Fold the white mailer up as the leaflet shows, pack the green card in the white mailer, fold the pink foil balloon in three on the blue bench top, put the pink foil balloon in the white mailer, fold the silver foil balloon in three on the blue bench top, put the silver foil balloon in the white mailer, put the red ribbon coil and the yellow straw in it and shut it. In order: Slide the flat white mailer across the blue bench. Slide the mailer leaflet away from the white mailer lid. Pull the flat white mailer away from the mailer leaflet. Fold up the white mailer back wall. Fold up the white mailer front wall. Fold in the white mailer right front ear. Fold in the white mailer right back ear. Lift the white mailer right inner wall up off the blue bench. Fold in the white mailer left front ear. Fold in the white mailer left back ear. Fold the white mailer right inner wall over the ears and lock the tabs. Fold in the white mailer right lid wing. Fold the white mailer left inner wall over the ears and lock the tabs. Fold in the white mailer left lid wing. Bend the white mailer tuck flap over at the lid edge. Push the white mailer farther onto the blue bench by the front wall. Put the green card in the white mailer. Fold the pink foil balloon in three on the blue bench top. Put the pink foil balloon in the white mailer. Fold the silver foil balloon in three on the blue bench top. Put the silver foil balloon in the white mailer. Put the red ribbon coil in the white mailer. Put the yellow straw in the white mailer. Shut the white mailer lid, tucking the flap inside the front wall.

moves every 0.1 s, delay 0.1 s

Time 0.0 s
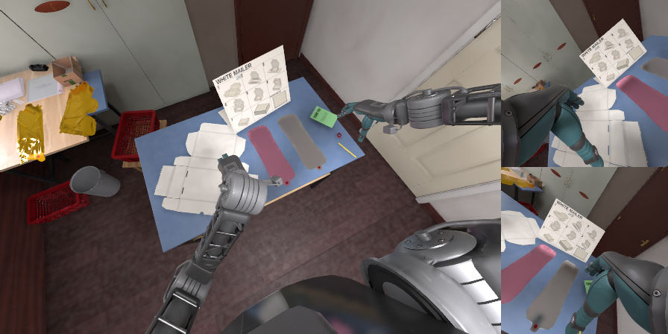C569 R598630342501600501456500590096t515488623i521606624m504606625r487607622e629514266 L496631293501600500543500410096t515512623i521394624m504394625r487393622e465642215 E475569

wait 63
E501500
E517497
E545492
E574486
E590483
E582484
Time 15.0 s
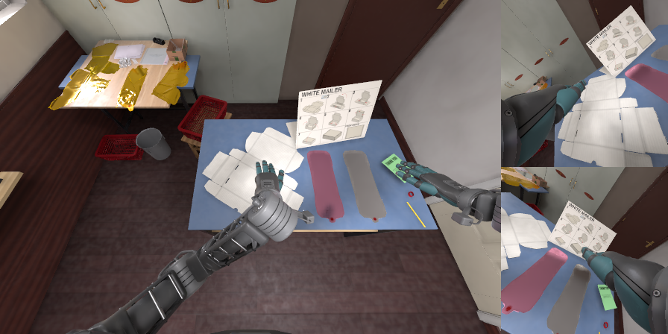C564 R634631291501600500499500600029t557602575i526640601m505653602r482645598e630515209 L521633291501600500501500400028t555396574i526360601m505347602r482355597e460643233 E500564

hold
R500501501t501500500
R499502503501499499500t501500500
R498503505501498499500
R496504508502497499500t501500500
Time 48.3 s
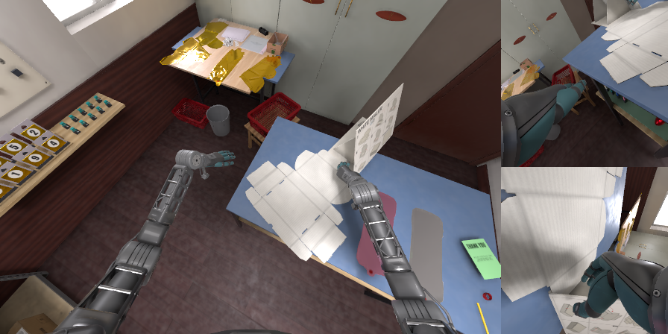C564 R627684334574550545436534569044t515518624i521577625m504577625r487577621e613637209 L467691339498600491434492426030t555396574i527356597m505346602r482355597e426639241 E500564

hold
R508505504t500504500i500496500m500496500r500496500
R515510509t500506499m500498499
R518512511t500503500m500496500
R517512511500499500500t500506499i500497499r500495500
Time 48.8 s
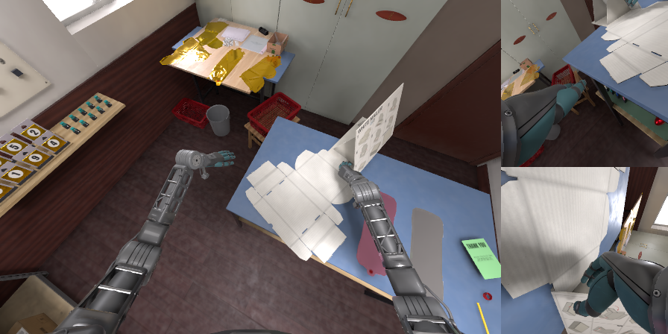C564 R631686337574550545436534569037t515522624i521573625m504574625r487573621e614636211 L467691339498600491434492426030t555396574i527356597m505346602r482355597e426639241 E500564

R515511509t500503500i500495500m500496500
R514510509t500503500m500495500r500495500
R513509508t500502500m500495500
R512508507m500499500
R507505504t500511498i500494499m500498499
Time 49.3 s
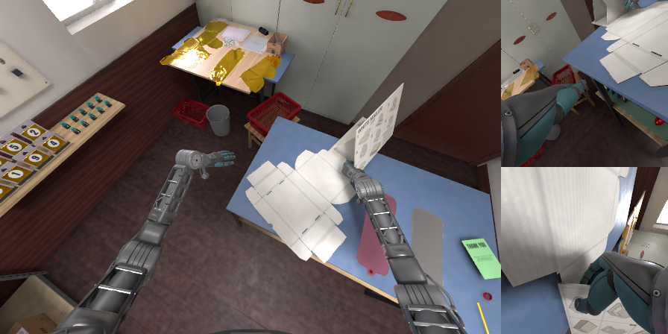C564 R639692342574550545435534568027t515526624i521568625m504568625r487567621e616634218 L467691339498600491434492426030t555396574i527356597m505346602r482355597e426639241 E500564

Rt500501500i500498500m500499500
Rt500508498i500494498m500496499
R500500500t500498501i500499500m500500501r500495500
Rt500506499i500496499m500499500r500494500
Rt501513496i500493498m500497499r500495500
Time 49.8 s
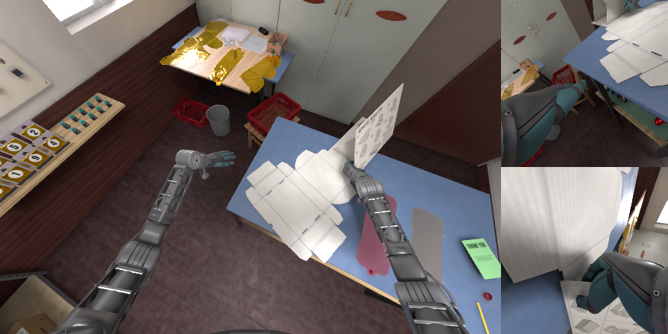C564 R641693342574550545435534568018t515531623i521563624m504566625r487565621e616633220 L467691339498600491434492426030t555396574i527356597m505346602r482355597e426639241 E500564

Rt502519494i500489497m500494498r500497500
hold
Rt502511496i500495499m500496499r500498500
Ri499494499m500497500r500497499
Rt502509497i499493498m500497500r501496499
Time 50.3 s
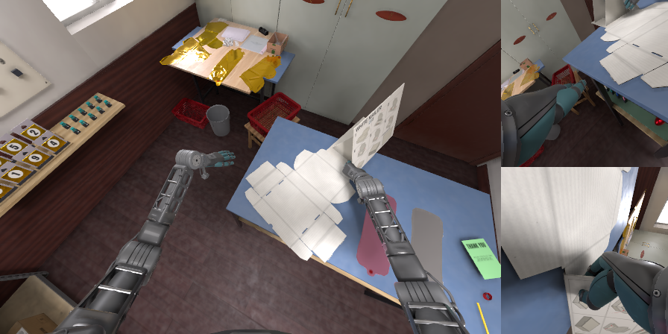C564 R641693342574550546435534568000t515543620i521556623m504560623r487561622e616633220 L467691339498600491434492426030t555396574i527356597m505346602r482355597e426639241 E500564

Rt502510496i499492497
Rt502511496i500491497m500497499
Rt502512495m500497499r500497499
hold
Rt503513495
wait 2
Ri499491497m501497500
Rm501497499
Rt503514495i500490496m500496499
Ri500490496
R500501499500501500500t503515494
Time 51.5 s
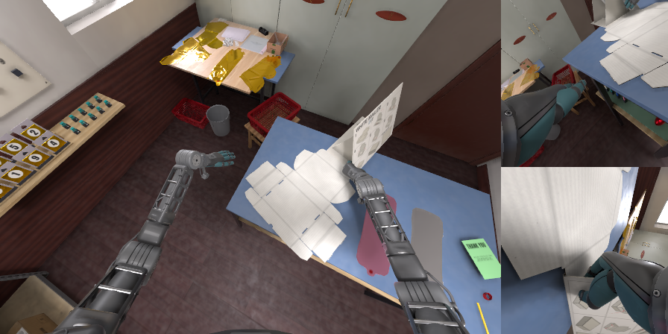C564 R641693342574550545435534568000t515542622i521554624m504558624r488560622e616633220 L467691339498600491434492426030t555396574i527356597m505346602r482355597e426639241 E500564

R501501496500503500500i499490496
R502501493500506500500t503516494m501496499
R503501491500508500500
R504501491500510500500
R506501493500511500500
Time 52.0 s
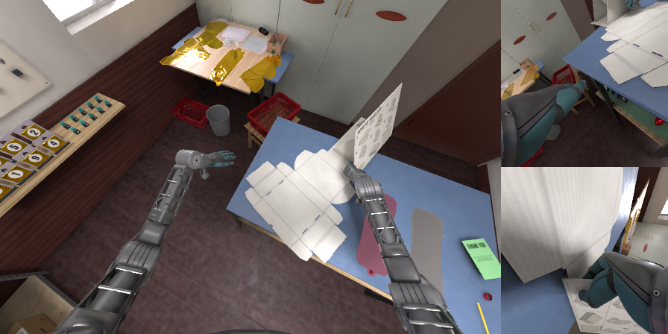C564 R642693340578550539442534574000t514542622i520554624m505558625r487561622e613636218 L467691339498600491434492426030t555396574i527356597m505346602r482355597e426639241 E500564

R506501495500512500500t505517493i500490496m500495498e478511504
R507501496500512500500e478511507
R507500497500513500500
R508500497500513500500
R507500497500513500500t506519491i499493497r500496499
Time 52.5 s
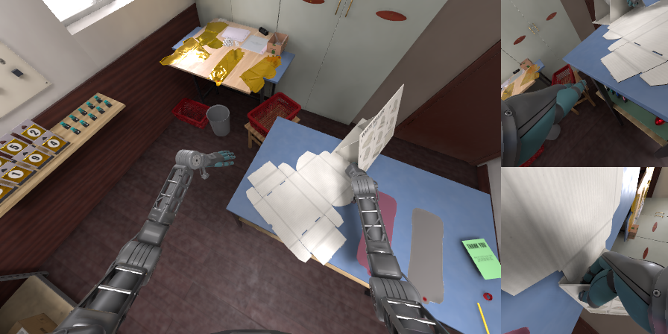C564 R645693337584550521458534584000t513540623i521552623m505558625r488562622e603641220 L467691339498600491434492426030t555396574i527356597m505346602r482355597e426639241 E500564

R507500498500513500500
R506500498500512500500
R504500499501507500500t507520491
hold
hold
